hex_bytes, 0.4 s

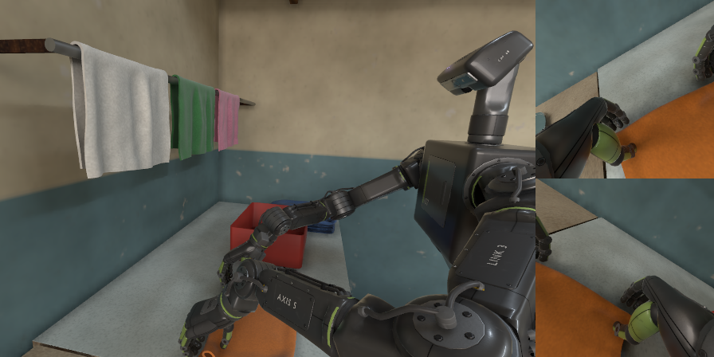R -74 461 676, -3 99 -16, -98 0 18, 36, tips 15 21 124, 21 72 125, 4 72 125, -13 73 122, -27 75 109. L -102 461 483, 3 98 17, 99 -1 -16, 36, tips 15 -21 124, 21 -72 125, 4 -73 125, -12 -73 121, -27 -75 109. Base. Camera 487, 1 21 98, 100 -4 0

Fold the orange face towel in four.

7FE7F2808800800800B5D7FE8438008017DB8008017BF8017FF7C980180A7B98008018127F9800800800B778017C380080083F80080083E8018008418007F98387F9800800800
